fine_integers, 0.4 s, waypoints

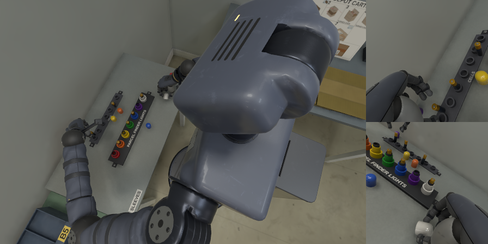R 377 -225 904, -6 21 -98, 96 27 0, 11, tips 15 28 124, 15 64 125, 7 44 64, -10 41 57, -22 41 52. L 608 117 937, 0 0 -100, -90 43 0, 35, tips 15 -21 124, 24 -72 125, 7 -72 126, -10 -40 66, -21 -39 60. Base. Camera 96 153 1777, 14 -31 -94, -90 -44 0
37708,-22476,90380,-17913,-23558,-2012,1084,1489,2798,12439,1541,6361,12495,685,4402,6354,-979,4101,5700,-2169,4125,5176,60798,11710,93666,-16819,26506,2,3545,1487,-2149,12391,2395,-7167,12523,657,-7222,12555,-973,-4043,6593,-2114,-3892,5950,0,0,0

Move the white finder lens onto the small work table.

37707,-22432,90136,-19237,-25255,472,0,1588,3871,12196,1646,5374,12279,685,4500,6306,-1026,4286,5573,-2152,4175,5116,60805,11715,93660,-16821,26508,-1,3518,1504,-2121,12394,2392,-7172,12521,660,-7226,12551,-975,-4044,6546,-2090,-3886,5955,0,0,5
